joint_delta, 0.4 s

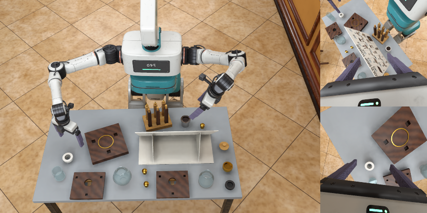R joints 98 62 -93 82 -87 95 -133, 500 -420 147, 0 0 -100, 44 90 0, 128. L joints 130 43 -106 67 -41 109 -78, 454 240 390, -16 -39 -91, -93 37 1, 104. Torso joints 249. Base. Camera 1439 137 1655, -62 -5 -79, -5 100 -2

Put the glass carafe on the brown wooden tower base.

R501500500499500501500500 L426456462308502456475500 B500500500
